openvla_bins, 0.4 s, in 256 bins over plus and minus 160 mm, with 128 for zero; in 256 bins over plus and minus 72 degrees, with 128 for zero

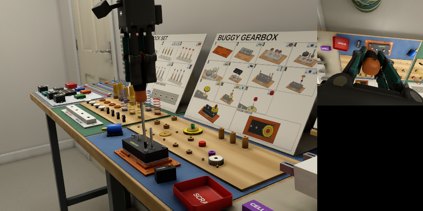R -37 -65 643, 6 97 24, -32 -20 93, 30. Camera 291, -6 -97 -24

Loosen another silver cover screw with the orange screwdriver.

128 133 129 130 162 136 48
